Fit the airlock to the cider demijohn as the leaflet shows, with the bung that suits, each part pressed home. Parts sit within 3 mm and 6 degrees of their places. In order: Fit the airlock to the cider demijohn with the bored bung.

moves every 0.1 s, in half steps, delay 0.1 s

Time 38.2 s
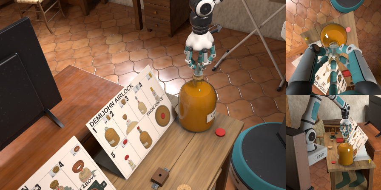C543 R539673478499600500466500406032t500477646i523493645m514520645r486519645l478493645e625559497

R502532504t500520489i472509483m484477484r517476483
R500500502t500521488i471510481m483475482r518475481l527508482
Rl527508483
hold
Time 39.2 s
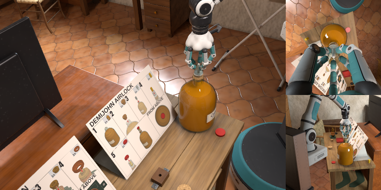C543 R540673478500600500466500406032t500477645i523492645m514520645r486519645l478493645e625559497

R502494504
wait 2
R502496504t500511495i484505492m491486493r510486492l515505493
R502498504t500499500i499500500m500499500r500499500l501500500
R502496504i501500500m500501500r500501500l499500500
R502496504
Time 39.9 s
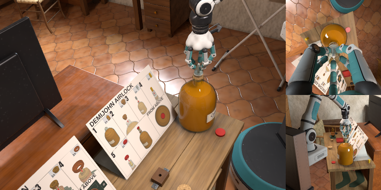C543 R540673478500600500466500406035t500475646i524492646m515521646r485520646l477493646e626558498

R502494504t500500499i500500499m500500499r500500499l500500499
R502490502t500499499m500500499l500499499
R502476502t500495500i504498499m502503499r497503499l496498499
R502460504500500502500t500491501i509497500m506507500r494507500l491497501
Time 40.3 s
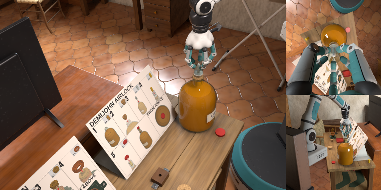C543 R540671479500600500466500406038t500474645i526492646m516523646r484522646l476492645e626558498

R502438510498500508500t500488501i512496500m508510500r492510500l488496501
R502422518496502514500t500489501i510497501m507508501r493509501l489497502
R497432536495508522500l492498501
R493456552495512530500
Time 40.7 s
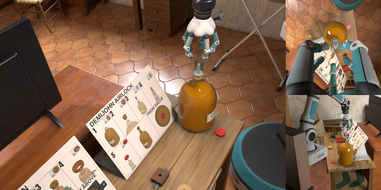C543 R539658481492600498465496406063t500461647i537488646m523532646r477531646l464488646e634554500

R490488560495512534500l498499500
R488510560495512534500
R489524556495512534500
R489532554497512536500
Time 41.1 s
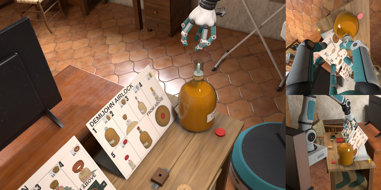C543 R536656493468595496459483410066t500459647i538488646m524533646r476533646l461487646e645550504

R489540552497512536500
R489544552499510536500
R489548552499510532500
R487554552501512530500
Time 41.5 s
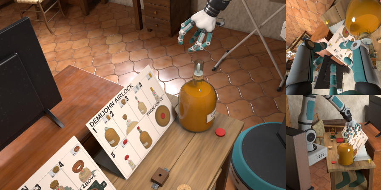C543 R532665504445583498458471414066t500459647i538488646m524533646r476533646l461487646e647550506

R481564558501512524500
R476576561500512514500
R472584565500512506500
R470586565500512502500
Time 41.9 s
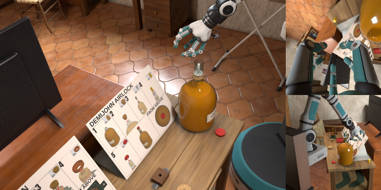C543 R527679516434575504455464418066t500459647i538488646m524533646r476533646l461487646e636553509

R468586559500512498500
R467588553500510492500
R465584547498508482500
R463580541497506472500
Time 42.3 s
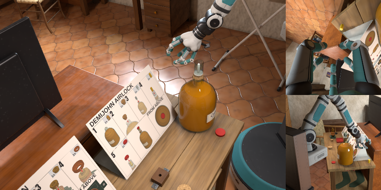C543 R520699528437577509448466422066t500459647i538488646m524533646r476533646l461487646e617564514

R463570533495506466500
R465562525495504464500
R464556517493502464500
R462556511493500464500
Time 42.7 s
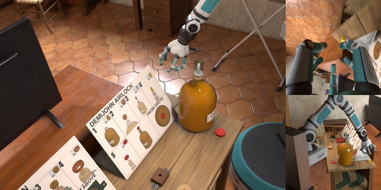C543 R512714534459591507438478425066t500459647i538488646m524533646r476533646l461487646e603577518

R456554499495498464500
R450552485495496466500
R451544469497494472500
R455534457497492478500
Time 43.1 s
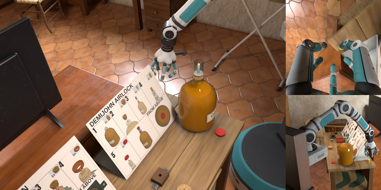C543 R502727533484599502435491424066t500459647i538488646m524533646r476533646l461487646e590595520

R465524457498492486500
R481522469500494494500
R492516484500496500500
hold
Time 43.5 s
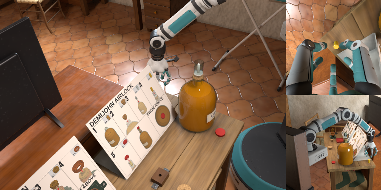C543 R496733525494600501439497421066t500459647i538488646m524533646r476533646l461487646e583610516

hold
R502498500
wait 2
R502498500
hold
R502498498
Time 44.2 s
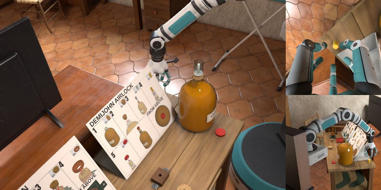C543 R496733525493600501439496421066t500459647i538488646m524533646r476533646l461487646e583611516

hold
hold
hold
R502512500t500504500i497501500m498498500r502498500l503501500
R502528498t500507500i494502500m496495500r504495500l506502500
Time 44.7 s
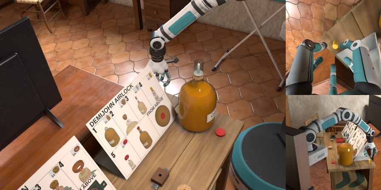C543 R496733524493600501439496421066t500459647i538488646m524533646r476533646l461487646e583611516

R502542496t500510500i491503500m494492500r506492500l509503500
R502546496498498500500t500511500i489503500m494491500r507491500l511504500
R504546496t500511500i489504500m493491500r507490500l511504500
R502538496t500511500i489504500m493490500r507490500l511504500
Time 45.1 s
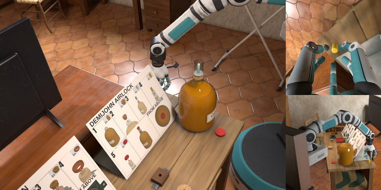C543 R496742524494600500439496421048t500470647i530490647m519526646r481526647l469490647e582618515

R502526496t500511500i489504500m493490500r507490500l511504500
R502514498t500506500m494491500l510503500
R504506500t500505500m497496500l506502500
Rt500501499i498500499m499499499r501499499l502500499
